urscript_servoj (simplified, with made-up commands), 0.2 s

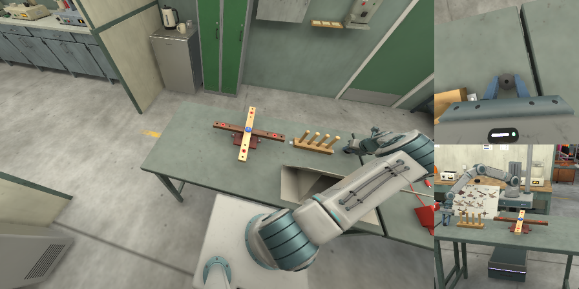R joints 47 65 11 64 10 32 -44, 642 -452 16, 42 -5 -91, -13 -99 0, 34. Torso joints 587. Base. Camera -7 169 728, 55 15 -82, 27 -96 0
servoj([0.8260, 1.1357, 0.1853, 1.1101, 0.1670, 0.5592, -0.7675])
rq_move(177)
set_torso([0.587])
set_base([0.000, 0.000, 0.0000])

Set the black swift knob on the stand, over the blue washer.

servoj([0.8259, 1.1277, 0.1847, 1.1125, 0.1669, 0.5645, -0.7656])
rq_move(255)
set_base([0.000, 0.000, 0.0002])
